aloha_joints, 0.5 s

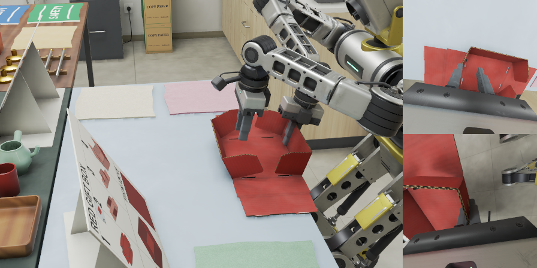R joints 121 -4 -108 114 -84 68 28, 308 67 18, 29 -1 -96, -96 4 -29, 2. L joints 111 48 -91 94 -76 94 -135, 480 216 145, 13 -11 -99, -5 -99 10, 33. Torso joints 229. Base. Camera 753 1302 739, -14 -87 -48, -99 16 -1
[1.935, 0.840, -1.587, 1.638, -1.331, 1.638, -2.364, 0.30, 2.106, -0.073, -1.877, 1.995, -1.473, 1.191, 0.481, 0.02, 0.229, 0.000, 0.000, 0.000]

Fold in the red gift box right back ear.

[1.935, 0.840, -1.587, 1.638, -1.331, 1.638, -2.364, 0.30, 2.105, -0.081, -1.874, 1.994, -1.468, 1.196, 0.474, 0.11, 0.229, 0.000, 0.000, 0.000]
